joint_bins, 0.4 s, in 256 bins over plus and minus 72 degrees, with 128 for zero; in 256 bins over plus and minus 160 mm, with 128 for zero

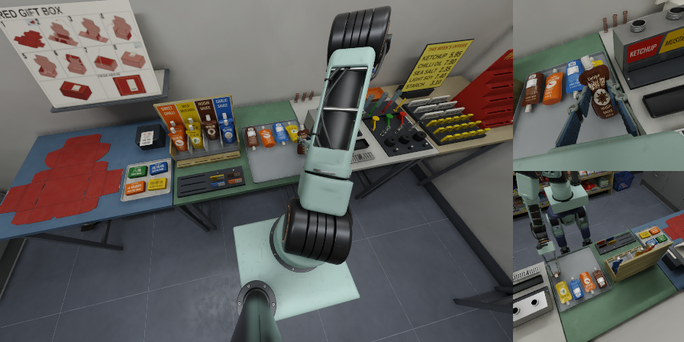R joints 24 54 -19 132 -39 -66 -169, 489 -228 95, 80 -4 -59, -5 -100 0, 37. Torso joints 438. Base. Camera -15 121 758, 49 -10 -87, -20 -98 0

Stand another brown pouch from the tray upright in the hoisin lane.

127 166 120 124 140 59 122 67 128 128 128 128
